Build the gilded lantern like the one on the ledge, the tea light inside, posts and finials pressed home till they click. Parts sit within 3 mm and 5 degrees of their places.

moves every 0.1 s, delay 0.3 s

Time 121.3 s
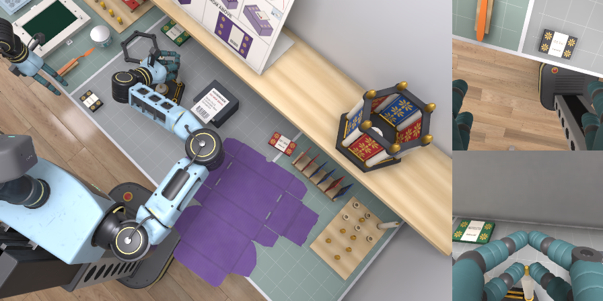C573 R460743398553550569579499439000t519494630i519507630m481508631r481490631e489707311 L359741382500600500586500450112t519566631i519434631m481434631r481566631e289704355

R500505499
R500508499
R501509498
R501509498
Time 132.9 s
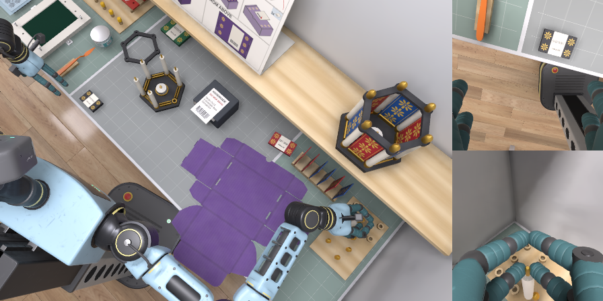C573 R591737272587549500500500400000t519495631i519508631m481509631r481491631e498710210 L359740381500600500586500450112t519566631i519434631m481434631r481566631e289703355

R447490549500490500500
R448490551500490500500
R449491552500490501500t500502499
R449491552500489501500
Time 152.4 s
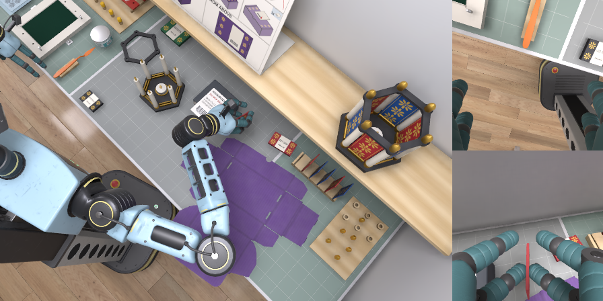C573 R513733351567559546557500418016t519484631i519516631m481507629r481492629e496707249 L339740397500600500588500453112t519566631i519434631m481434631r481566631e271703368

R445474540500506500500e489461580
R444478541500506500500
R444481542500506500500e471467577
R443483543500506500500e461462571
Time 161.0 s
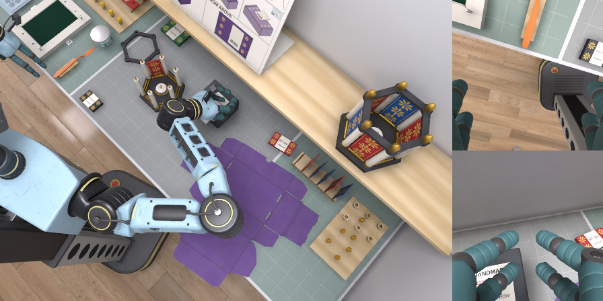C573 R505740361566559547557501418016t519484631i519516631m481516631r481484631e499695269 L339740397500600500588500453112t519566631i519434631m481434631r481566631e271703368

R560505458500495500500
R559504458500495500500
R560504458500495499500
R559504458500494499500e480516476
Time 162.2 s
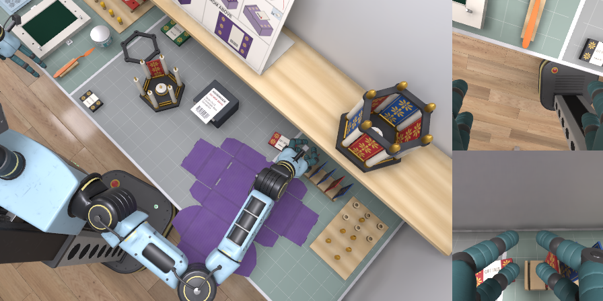C573 R565746321556559558572501431016t519484631i519516631m481516631r481484631e484719231 L339740397500600500588500453112t519566631i519434631m481434631r481566631e271703368

hold
hold
hold
hold
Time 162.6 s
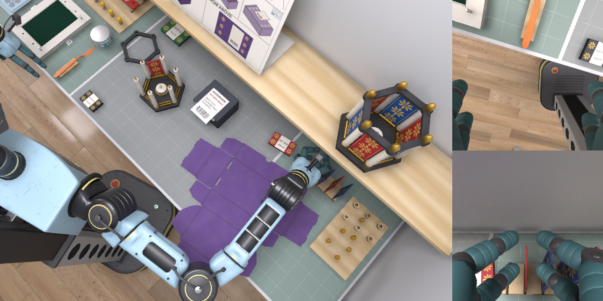C573 R570746317556559558572500431016t519484631i519516631m481516631r481484631e485718232 L339740397500600500588500453112t519566631i519434631m481434631r481566631e271703368

hold
R498499500
R497499501
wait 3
R501506503
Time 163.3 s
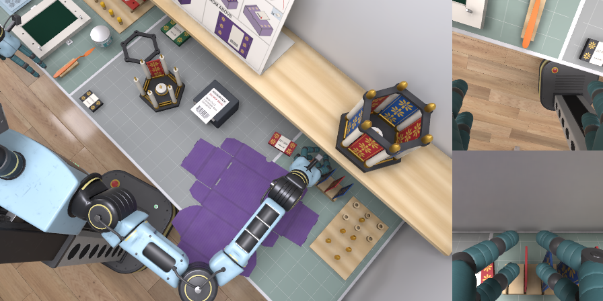C573 R570746317556559558572500431016t519484631i519516631m481516631r481484631e484718232 L339740397500600500588500453112t519566631i519434631m481434631r481566631e271703368

R503514506
R504518507
R504517505
R502513503
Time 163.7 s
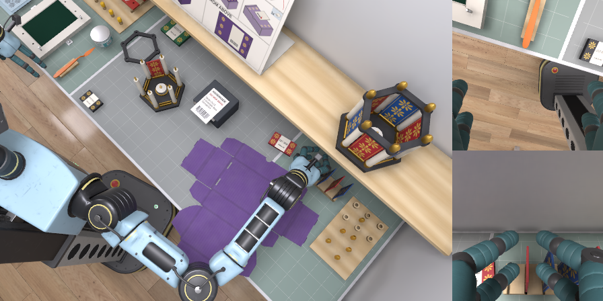C573 R570747318556559558572500431016t519484631i519516631m481516631r481484631e485718232 L339740397500600500588500453112t519566631i519434631m481434631r481566631e271703368

R500510501
R499507501
R498505501
hold
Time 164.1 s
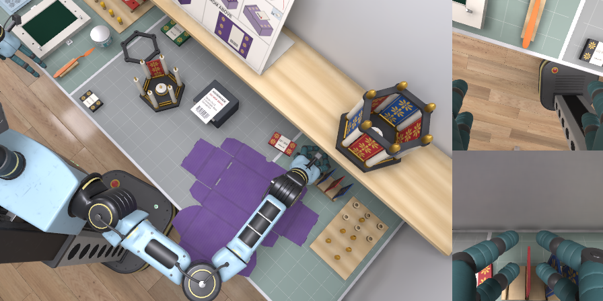C573 R571752320556559558572500431016t519484631i519516631m481516631r481484631e486717234 L339740397500600500588500453112t519566631i519434631m481434631r481566631e271703368

hold
hold
hold
Rm500492498r500508498
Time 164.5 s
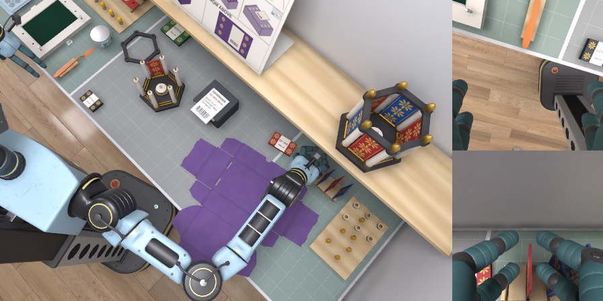C573 R571755320556559558572500431016t519484631i519516631m481516631r481484631e487717234 L339740397500600500588500453112t519566631i519434631m481434631r481566631e271703368

hold
Rm500492497r500508497
Rm500493497r500507497
Rm500493497r500507497
Rm500493497r500507497
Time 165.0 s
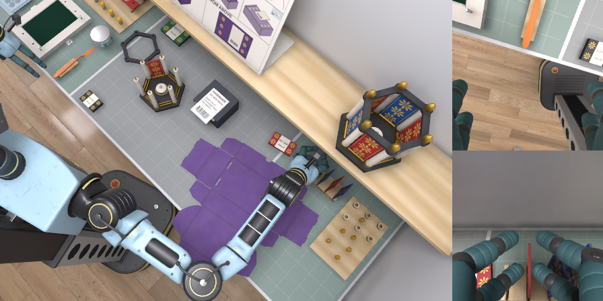C573 R571755321556559558572500431016t519484631i519516631m481510629r481490629e487717234 L339740397500600500588500453112t519566631i519434631m481434631r481566631e271703368

Rm500493497r500507497
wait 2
R499495500
R498490500
R498484500e499502499
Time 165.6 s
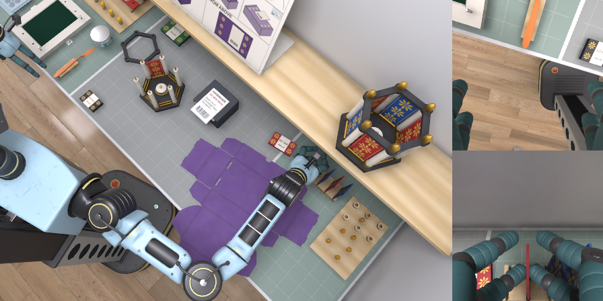C573 R571755321556559558572500431016t519484631i519516631m481508628r481492628e487717234 L339740397500600500588500453112t519566631i519434631m481434631r481566631e271703368

R499482499e500502500
R499486499e500504501
R499491499e500503501
R499496500e500499500
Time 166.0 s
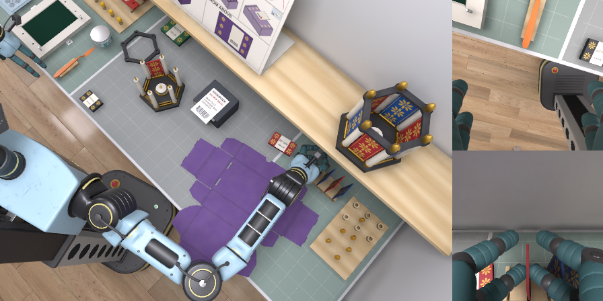C573 R571751321556559558572500431016t519484631i519516631m481508628r481492628e486717234 L339740397500600500588500453112t519566631i519434631m481434631r481566631e271703368

Re500499500
hold
hold
hold
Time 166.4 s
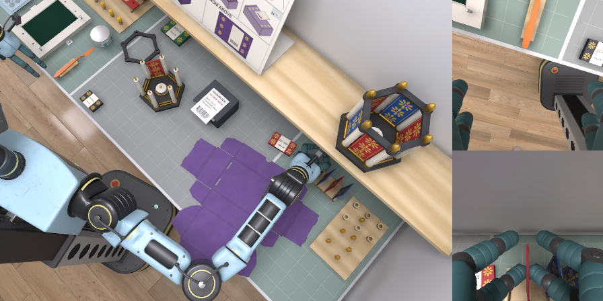C573 R571749321556559558572500431016t519484631i519516631m481508628r481492628e486717234 L339740397500600500588500453112t519566631i519434631m481434631r481566631e271703368

R491497491
R482496482
R470493472
R461490469500499500500e466519470
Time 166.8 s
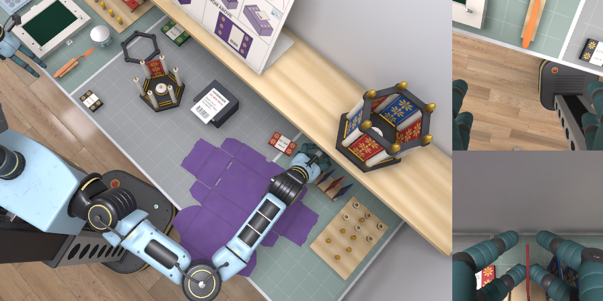C573 R571749321556559558572500431016t519484631i519516631m481508628r481492628e486717234 L339740397500600500588500453112t519566631i519434631m481434631r481566631e271704368

R451485479500492500500e465518472
R443481493500485500500e470515479
R439478509500480500500e478510486
R438478520500478501500e486506491
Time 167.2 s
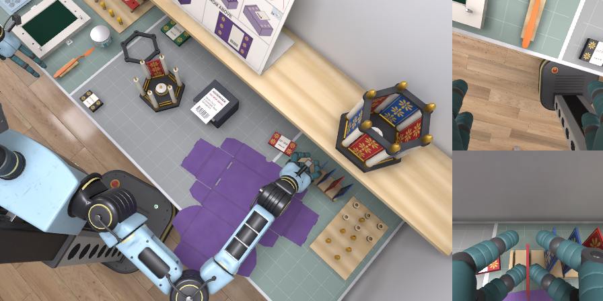C573 R559746312555559559573500432016t519484631i519516631m481508628r481492628e476723224 L339740397500600500588500453112t519566631i519434631m481434631r481566631e271703368

R438478527500477501500e493504496
R439479530500478501500e499501500
R440480533500478500500e503499501
R440480534500478500500e508498505
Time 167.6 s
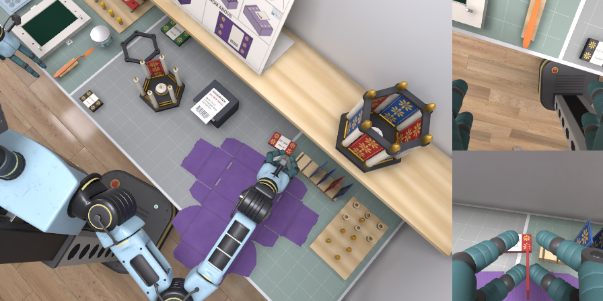C573 R539739316541559570586500450016t519484631i519516631m481508628r481492628e470726220 L339740397500600500588500453112t519566631i519434631m481434631r481566631e271703368

R440480535500478500500e512496507
R440480535501479501500e515494510
R441481535501479501500e519492514
R441481536501479501500e522490516
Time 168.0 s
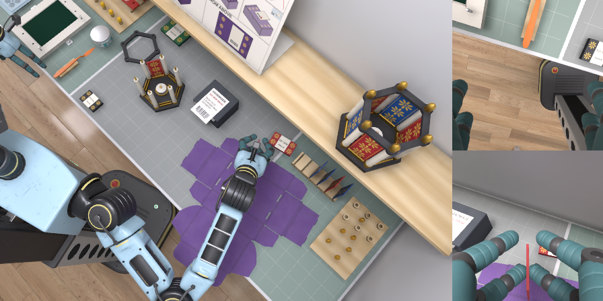C573 R520733327524559577596499471016t519484631i519516631m481508628r481492628e472725222 L339740397500600500588500453112t519566631i519434631m481434631r481566631e271703368

R441481536500479500500e526487520
R441481536500479500500e528483524
R441481536500479500500e529479526
R440481536501479501500e529477530
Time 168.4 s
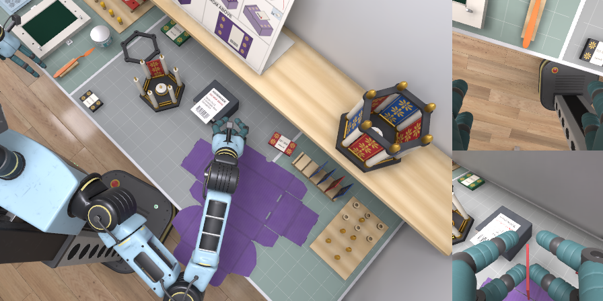C573 R503728338508559580600500491016t519484631i519516631m481508628r481492628e476723225 L339740397500600500588500453112t519566631i519434631m481434631r481566631e271703368

R440481535501479501500e529474536
R440481535501479501500
R440482535500479500500
R439483535500479500500
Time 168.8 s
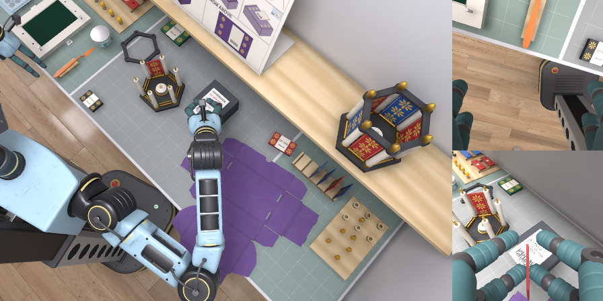C573 R484722350489559580599500514016t519484631i519516631m481508628r481492628e486717233 L339740397500600500588500453112t519566631i519434631m481434631r481566631e271703368

R438484535500479501500
R438485535501479501500e515463554
R438487535501478501500
R439491534501477501500
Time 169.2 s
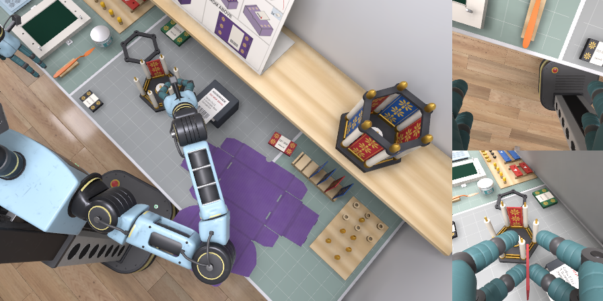C573 R462716363469560574592500538016t519484631i519516631m481508628r481492628e496704251 L339740397500600500588500453112t519566631i519434631m481434631r481566631e271703368

R444498532501477501500
R450504529501478501500
R463511521501483501500
R475514514
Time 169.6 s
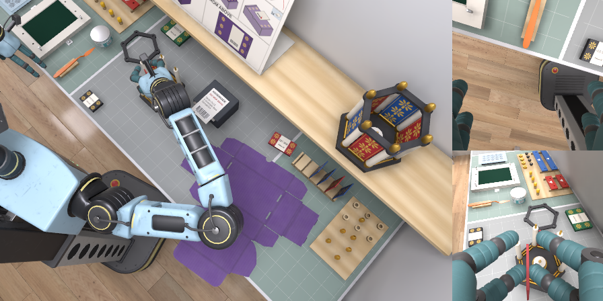C573 R444713373454560566582500558016t519484631i519516631m481508628r481492628e499695265 L339740397500600500588500453112t519566631i519434631m481434631r481566631e271703368

R487512506501495500500
R494506502501498500500
hold
hold
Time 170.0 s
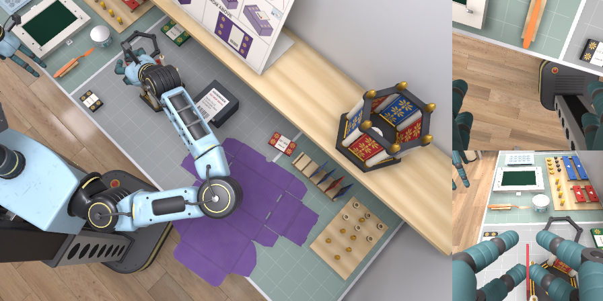C573 R432716380442559556570501571016t519484631i519516631m481508628r481492628e499692280 L339741397500600500588500453112t519566631i519434631m481434631r481566631e271703368

R500500499
hold
hold
hold
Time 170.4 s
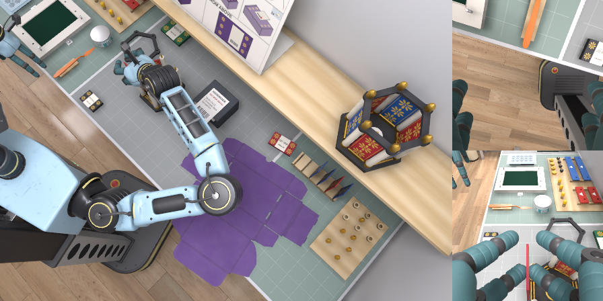C573 R431717380442559556570500572016t519484631i519516631m481508628r481492628e498692281 L339740397500600500588500453112t519566631i519434631m481434631r481566631e271703368

R501500498
hold
hold
hold
hold
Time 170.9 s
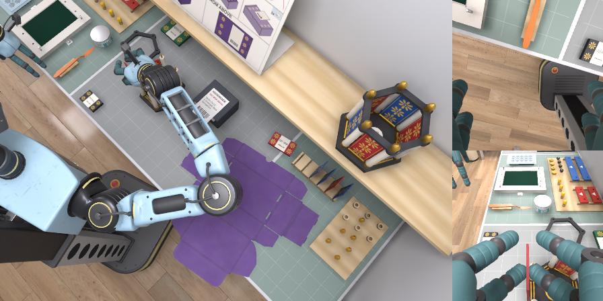C573 R431718380442559556570500572016t519484631i519516631m481508628r481492628e499692281 L339740397500600500588500453112t519566631i519434631m481434631r481566631e271703368

R499511500501501501500e500500499
R499523501
R500539502502501501500
R502551502501501501500
R504558503
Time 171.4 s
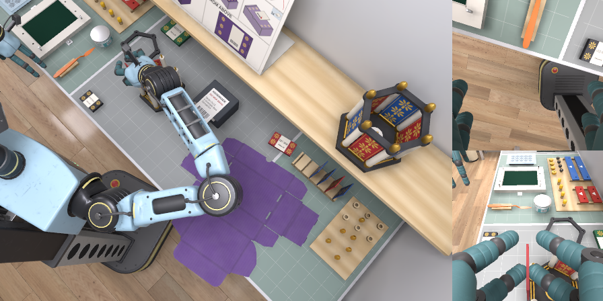C573 R431720380442558557570500571016t519484631i519516631m481508628r481492628e499693281 L339741397500600500588500453112t519566631i519434631m481434631r481566631e271703368

R505558504
R504551503
R503541501e500511508
R501528499
